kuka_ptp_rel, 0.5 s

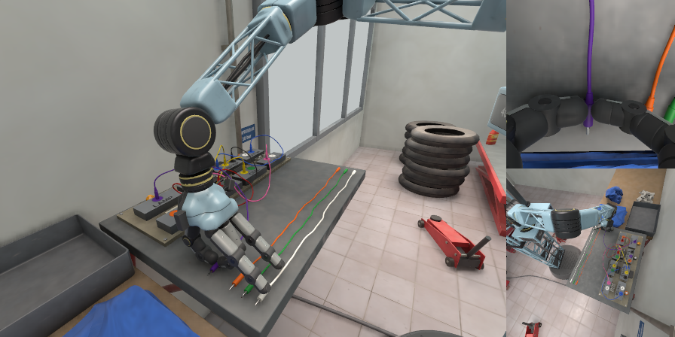R joints 22 75 57 101 -70 58 -107, 651 213 7, -14 2 -99, -98 12 14, 2, tips 0 -15 159, 30 123 158, 0 11 161, -30 125 157. Torso joints 634. Base. Camera 416 526 378, 39 -84 -39, -91 -40 -5

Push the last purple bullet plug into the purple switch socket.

PTP_REL {A1 0.25, A2 -0.33, A3 0.48, A4 0.21, A5 0.23, A6 0.40, A7 -0.02}
GRIP(0.1)
SET_thumb({thumb_x 0.0, thumb_y 5.7, thumb_z -4.4})
SET_index({index_x 0.0, index_y -12.3, index_z 10.1})
SET_middle({middle_x 0.0, middle_y -12.1, middle_z -6.8})
SET_ring({ring_x 0.0, ring_y -10.3, ring_z 8.4})
